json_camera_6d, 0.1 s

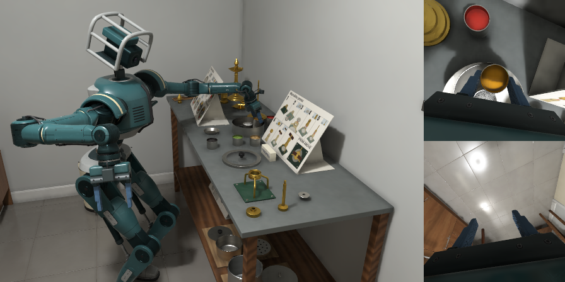R -285 188 1127, 10 99 8, 99 -11 5, 76. L 261 -124 2176, 36 80 49, 37 36 -86, 56. Base. Camera 1621, 0 -92 -40
{"right": {"position": [-0.285, 0.188, 1.127], "rotation": [-0.061, -0.077, 0.995, 0.993, -0.105, 0.053], "gripper": 0.076}, "left": {"position": [0.261, -0.124, 2.176], "rotation": [0.859, -0.484, 0.167, 0.368, 0.359, -0.858], "gripper": 0.056}, "base": [0.000, 0.000, 0.000]}

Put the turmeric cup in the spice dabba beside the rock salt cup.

{"right": {"position": [-0.285, 0.188, 1.127], "rotation": [-0.061, -0.077, 0.995, 0.993, -0.105, 0.053], "gripper": 0.076}, "left": {"position": [0.261, -0.119, 2.178], "rotation": [0.859, -0.484, 0.167, 0.368, 0.358, -0.858], "gripper": 0.047}, "base": [0.000, 0.000, 0.000]}
